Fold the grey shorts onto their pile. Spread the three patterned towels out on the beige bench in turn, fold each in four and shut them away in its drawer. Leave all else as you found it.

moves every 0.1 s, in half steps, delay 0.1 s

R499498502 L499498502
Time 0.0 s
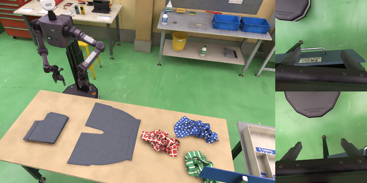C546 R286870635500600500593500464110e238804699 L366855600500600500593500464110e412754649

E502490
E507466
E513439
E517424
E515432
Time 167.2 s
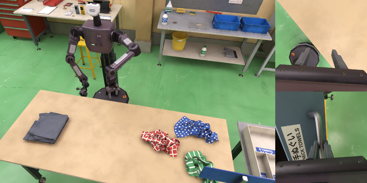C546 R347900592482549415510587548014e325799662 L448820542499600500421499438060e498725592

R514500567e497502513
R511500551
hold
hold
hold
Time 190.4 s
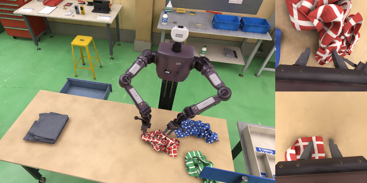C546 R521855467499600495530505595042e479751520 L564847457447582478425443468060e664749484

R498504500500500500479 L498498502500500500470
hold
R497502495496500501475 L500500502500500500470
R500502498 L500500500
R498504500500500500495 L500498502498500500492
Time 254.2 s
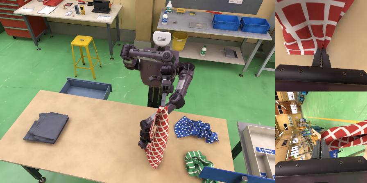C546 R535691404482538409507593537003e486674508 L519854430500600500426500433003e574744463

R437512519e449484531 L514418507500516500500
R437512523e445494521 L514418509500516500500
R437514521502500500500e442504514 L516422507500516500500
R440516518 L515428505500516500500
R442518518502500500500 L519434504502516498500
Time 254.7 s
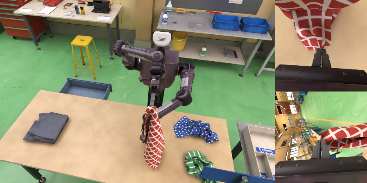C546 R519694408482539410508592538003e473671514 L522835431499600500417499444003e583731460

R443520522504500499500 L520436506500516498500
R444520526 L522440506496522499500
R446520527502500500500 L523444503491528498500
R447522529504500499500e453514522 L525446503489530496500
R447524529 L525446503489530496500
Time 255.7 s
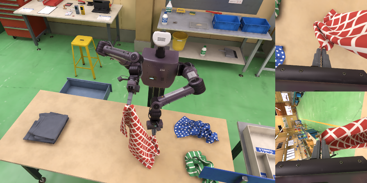C546 R487709422482545412509589544003e440683529 L536803431501599484400500493003e601703463

R452528532 L531456502489530496500
R453530530504500499500 L529456500489530496500
R453530530e464532532 L529458500489530496500
R453528530504500499500 L529460500489530496500
R453526530 L529462500489530496500
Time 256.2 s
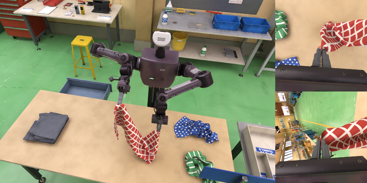C546 R473717430483548414510588547003e429692539 L543791431498596473403504522003e612694468

R453526530504500501500 L527462501489530496500
R455526528 L524462499489530496500
R456526525504502499500 L524464497488530492500
R458526525504502499500 L524466499487528486500
R458526525506500499500 L524464499484528483500
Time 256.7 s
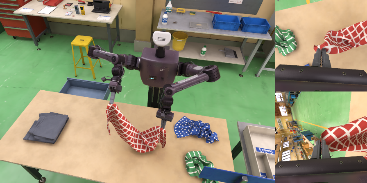C546 R460724436483550415510586549003e422703547 L549782431494594465412512546003e620690473

R456524525 L524464499484528483500
R456522525504500499500 L522466498484528483500
R458524525504500499500 L524466497484526483500e507478523
R460524523504500499500 L524466499484526483500e512478526
R460522523504500499500 L522468499484528483500e515484523
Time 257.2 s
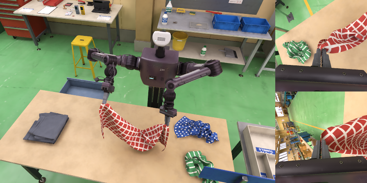C546 R448732443484554417511584553003e418716557 L555772430498588452431533564003e623683479

R462522522504500499500 L522468498484528483500e517486521
R462522522506500499500 L522468498487528484500e519488521
R462522522 L520470498487528484500
R462522522504502501500 L520470498484528483500
R462522522504502501500 L520470498484526483500e527506513
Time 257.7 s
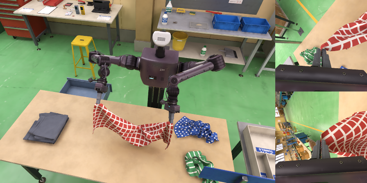C546 R436738448484558420512582556003e417727565 L560764429497581441457552574003e629679486

R462522522504500499500 L518472498484526483500e538516505
R464522522506500499500 L518472498485528485500
R463522520 L518474498484528483500
R465520519504500499500 L518474498484528483500e535518511
R465520519504500499500 L516476499484528483500e542532504
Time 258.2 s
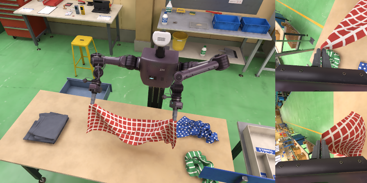C546 R425745454484561423512579560003e418736571 L565756428492572431487568572003e639682491

R465520517504500499500 L516476497485528485500e542532508
R469520517504500499500 L514478497487526484500e538530508
R482510512 L510488500492516489500e521520502
L504496501
hold
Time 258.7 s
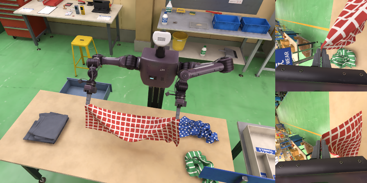C546 R416751458485564425513577563003e419741574 L568751427485565425513576563003e649689493

hold
hold
hold
R506496501 L505500503
R506496499 L506500501
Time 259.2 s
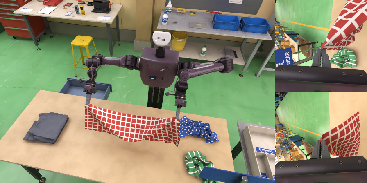C546 R416751458485564425513577563003e419741574 L568751427485565425513576563003e649689493

R506496499
hold
hold
R503498504
hold
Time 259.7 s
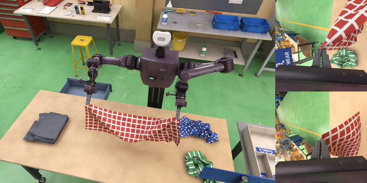C546 R416750457485564425513577563003e419740574 L568751426485565425513576563003e649690493

hold
hold
hold
B499496500
B495488500
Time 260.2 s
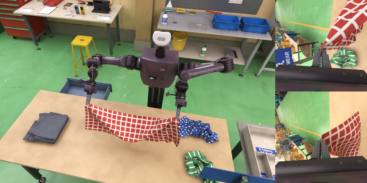C546 R416751457485564425513577563003e419740574 L568751426485565425513576563003e649690493

B490478500
L494496509498500500500 B486468499
B483459499
B480452499
L496498503 B478448499
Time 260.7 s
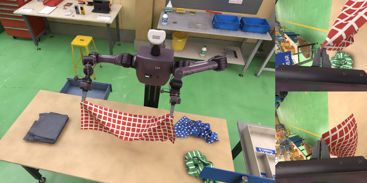C546 R405750466485564425513577563003e407741583 L557751435484564425513577563003e637690501

B477446499
B477446500
B478447500
B480451499
B482457499
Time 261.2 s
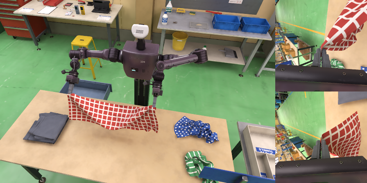C546 R377751485485564425513577563003e380740601 L529751454484564425513577563003e611690519

B485465499
B489474500
B493483500
hold
hold
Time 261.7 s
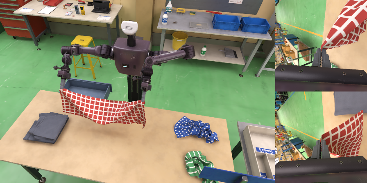C546 R360751496485564425513577562003e364740612 L512751465484564425513577563003e595691530

hold
hold
hold
hold
hold
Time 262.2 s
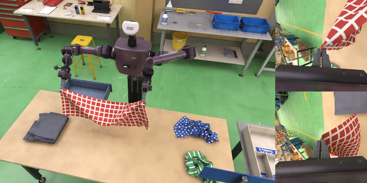C546 R361751496485564425513577563003e364740613 L513751464484564425513577563003e594690530

hold
hold
hold
hold
hold
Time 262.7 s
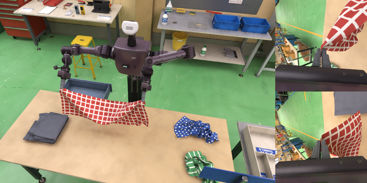C546 R361750496485564425513577563003e364740613 L513751464484564425513577563003e594690530

hold
hold
hold
hold
hold
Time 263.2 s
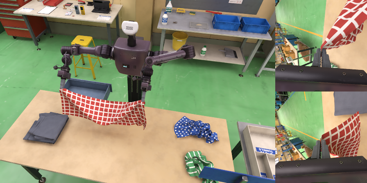C546 R361751496485564425513577563003e364740613 L513751464484564425513577563003e594690530

hold
hold
hold
hold
hold
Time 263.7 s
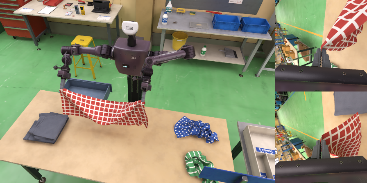C546 R361751496485564425513577563003e364740613 L513751464484564425513577563003e594690530

hold
hold
hold
hold
hold
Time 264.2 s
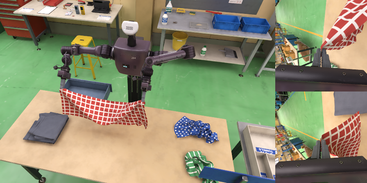C546 R361751496485564425513577563003e364740613 L513751464484564425513577563003e594690530

hold
hold
hold
hold
hold
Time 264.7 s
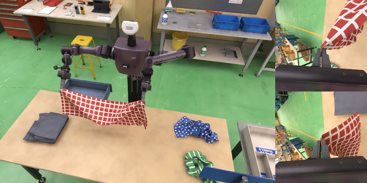C546 R361751496485564425513577563003e364740613 L513751464484564425513577563003e594690530

hold
hold
hold
hold
hold
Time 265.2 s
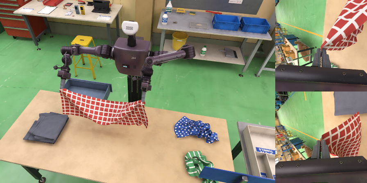C546 R361751496485564425513577563003e364740613 L513751464484564425513577563003e594690530

hold
hold
hold
hold
hold
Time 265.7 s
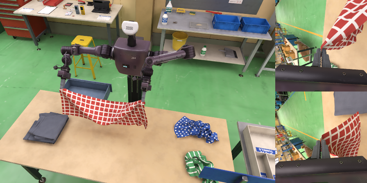C546 R361751496485564425513577563003e364740613 L513751464484564425513577563003e594690530

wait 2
R508500478 L524500477
R513502454 L543502450e535546499
R517504443 L554506435e538558498
R517502443 L554508435
R514504448 L551506440
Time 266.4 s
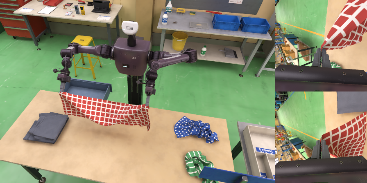C546 R363752484485564425513577563003e362731605 L522752451484564425513576563003e602701530

R510502451 L548502445
R510504451 L548500445
R514502448 L549502443e512530498
R515502448 L551504440e507528492
R515504448 L550504438
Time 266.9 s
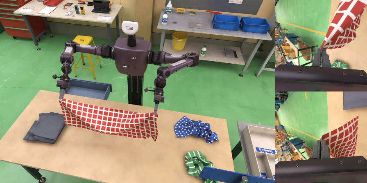C546 R366753471485564425513577563003e362723596 L534753436484564425513576563003e606707531

R514504448 L549504441
R512502448 L547504443
R512502448e515466444 L547502443
R512502448 L547502443
R512502448 L549502441
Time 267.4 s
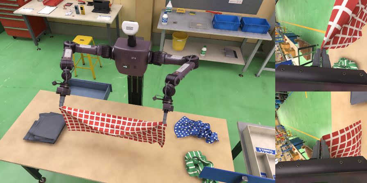C546 R369755455484564425513577563003e364714582 L547755419484564425513576563003e606711530

R512504452 L546504445
R508500472500498502500 L526500468
L509496494
hold
hold
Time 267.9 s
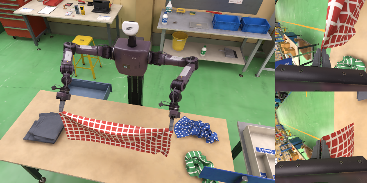C546 R371755446485564425512577563003e367710573 L555756409484564425513577563003e604711527

hold
R500500500 L500500500500498500500
R500502498
R496502501
R497500503
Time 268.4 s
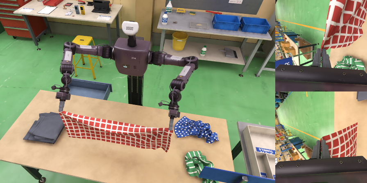C546 R371756446485564425512577563003e367710573 L555756409485564425513577563003e604711526

hold
hold
hold
hold
hold
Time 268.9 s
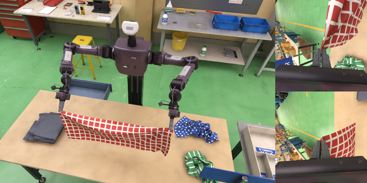C546 R371756446485564425512577563003e367711573 L555756409485564425513577563003e604711526

hold
R499498504
hold
hold
hold
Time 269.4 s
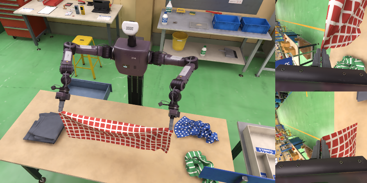C546 R371756446485564425512577563003e367711573 L555756409485564425513577563003e604711526

hold
hold
hold
hold
hold
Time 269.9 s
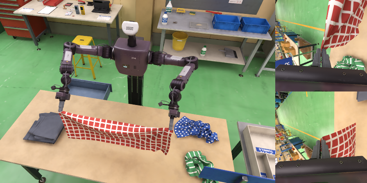C546 R371756446485564425512577563003e367711573 L555756409485564425513577563003e604711526

hold
hold
hold
hold
hold
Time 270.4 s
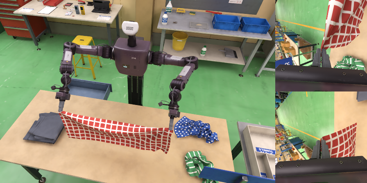C546 R371756446485564425512577563003e367711573 L555756409485564425513577563003e604711526

hold
hold
hold
hold
hold
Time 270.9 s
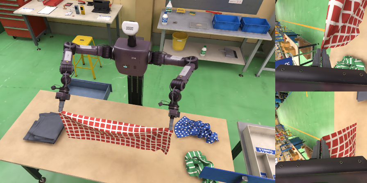C546 R371756446485564425512577563003e367711573 L555756409485564425513577563003e604711526

hold
hold
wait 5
R497502503 L502504502
R494508501502500500500 L506508499502500500500
R492510500504500499500 L507510496504500499500
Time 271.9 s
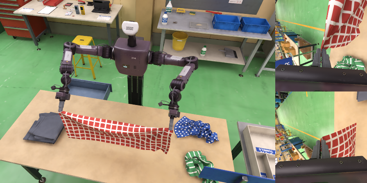C546 R370756446485564425512576563003e367711572 L555756409485564425513576563003e604711526

R492510500 L507510496
R492510502502502500500 L508510498502500500500
R492508502502502500500 L508506498502500500500
R495504503502500500500 L504502501
hold
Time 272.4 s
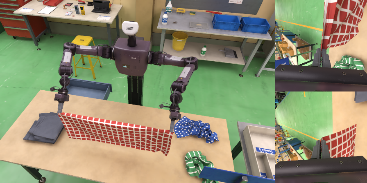C546 R368759445485567427513575565003e367711571 L557759407485566427513575565003e603711525

hold
hold
hold
R500498502
hold
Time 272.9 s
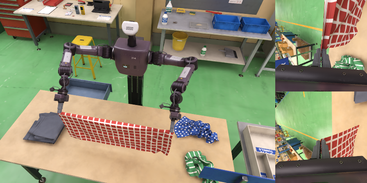C546 R368760446485567427513574566003e367711571 L557759407485566427513575565003e603711525

hold
hold
hold
hold
hold
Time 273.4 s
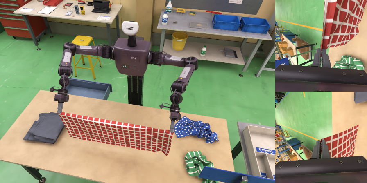C546 R368760445485567427513574566003e367711571 L557759407485566427513575565003e603711525

hold
hold
hold
hold
hold
